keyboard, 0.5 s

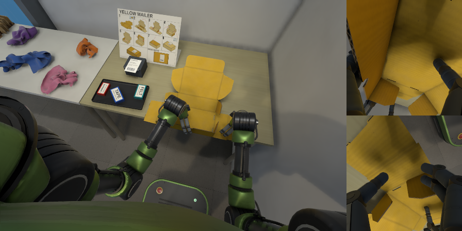R 284 744 344, -13 98 12, -70 0 -72, 55, tips 0 -36 146, 12 36 147, -12 35 146. L 78 776 388, 32 93 -17, -1 19 98, 101, tips 0 60 145, 12 -58 146, -12 -58 147. Base. Camera 806, 0 87 49, 100 0 0

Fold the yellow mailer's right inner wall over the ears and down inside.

R> d16 r1 s16 i6 l8 L> x5 thumb 0 -1 1
